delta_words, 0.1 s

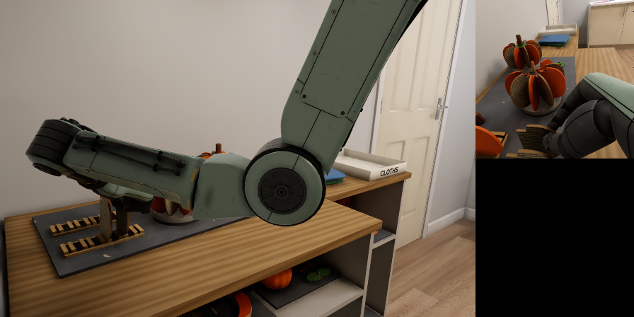R -243 276 686, -33 77 55, 88 3 48, 0, tips 20 44 149, 22 68 151, 8 53 89, -13 49 80. Base. Camera 386, 1 24 97, 100 -2 0

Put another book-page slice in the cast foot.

R left 2 down 2 away 2 tipaway 0t499505500i500495500m500500500r500500500 B500500500
